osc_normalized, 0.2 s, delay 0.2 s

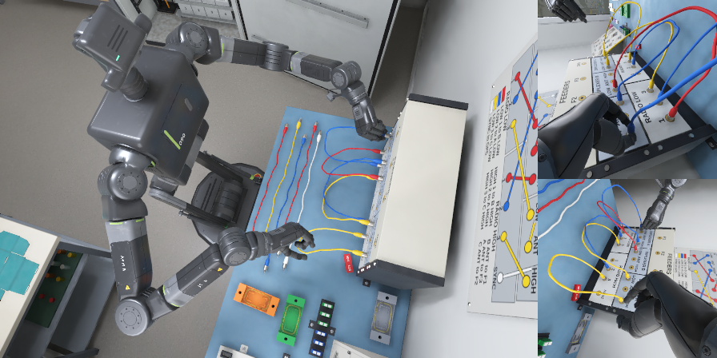R 492 -234 237, 73 -23 -64, 30 95 0, 12, tips 15 28 124, 15 66 125, 6 43 74, -10 40 66, -21 39 59. L 625 189 185, 82 1 -57, -1 100 0, 3, tips 14 -34 124, 16 -58 126, 7 -45 64, -10 -42 57, -21 -42 52. Base. Camera 529 -346 1150, -21 29 -93, 95 29 -12

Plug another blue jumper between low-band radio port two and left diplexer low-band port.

[0.000, 0.000, 0.000, 0.000, 0.000, 0.000, 0.75, 0.000, 0.000, 0.000, 0.000, 0.000, 0.000, 0.000, 0.000, 0.000, 0.000, 0.000, 0.000, 0.000, 0.000, 0.000, 0.004, 0.005, -0.003, 0.000, -0.016, 0.007, 1.00, 0.000, -0.019, -0.012, 0.001, 0.014, -0.010, 0.000, 0.000, 0.000, 0.000, 0.000, 0.000, 0.000, 0.000, 0.000, 0.000, 0.000, 0.000]
